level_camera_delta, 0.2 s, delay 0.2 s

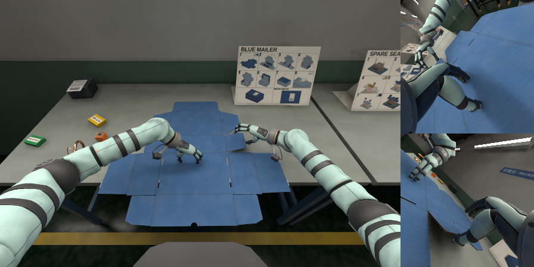R 179 541 462, -52 79 34, -67 -62 42, 58, tips 12 3 104, 18 74 105, 3 74 105. L -47 580 364, 1 100 -1, -100 1 2, 56, tips 13 -5 104, 18 -74 105, 4 -74 105. Base. Head 0 45. Camera 1444, 0 75 66, 100 0 0

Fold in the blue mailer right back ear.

R442460503500499500497t501502500i500500500m500500500 L498512500501499502501t500500500i500500500m499499501 B500500500
